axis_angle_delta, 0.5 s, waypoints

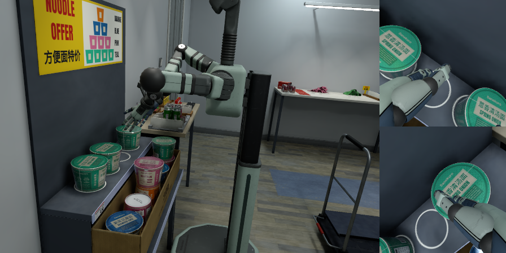R 473 -3 395, 29 90 -34, 47 -44 -77, 37, tips 58 73 73, 29 119 84, 5 127 88, -19 120 84. L 469 60 410, 29 -83 -48, -51 -56 65, 36, tips 58 -73 73, 29 -118 84, 5 -127 88, -19 -117 87. Base. Camera 57 1338 773, 11 -95 -29, -99 -13 7

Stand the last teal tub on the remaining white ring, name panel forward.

right position: -9.7 -16.3 -7.0; rotation: -0.11 0.80 -0.59 34.9; gripper: 3.7; thumb: 0.0 0.0 0.0; index: 0.0 0.0 0.0; middle: 0.0 0.0 0.0; ring: 0.0 0.0 -0.1
left position: -8.3 -16.9 -7.9; rotation: 0.17 0.71 -0.69 25.0; gripper: 3.6; thumb: 0.0 0.0 0.0; index: 0.0 0.0 0.0; middle: 0.0 0.0 0.0; ring: 0.0 -0.2 -0.3
base: 0.0 0.0 0.0
